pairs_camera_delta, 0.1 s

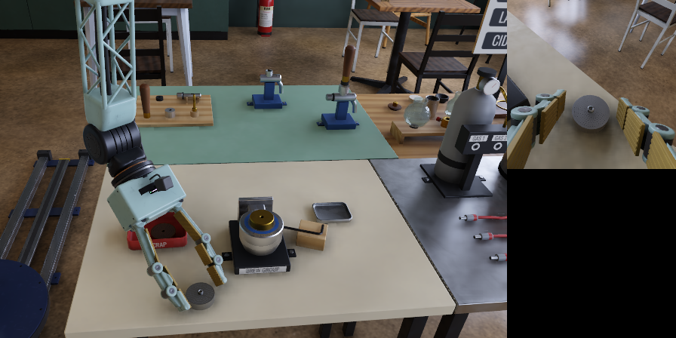R -107 229 904, 52 85 -6, -69 37 -62, 81. Base. Camera 1484, 5 -83 -55

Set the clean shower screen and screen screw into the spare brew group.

position x=+0 y=+0 z=+0 rotation rx=+0.5 ry=+0.1 rz=-0.1 grip=-34
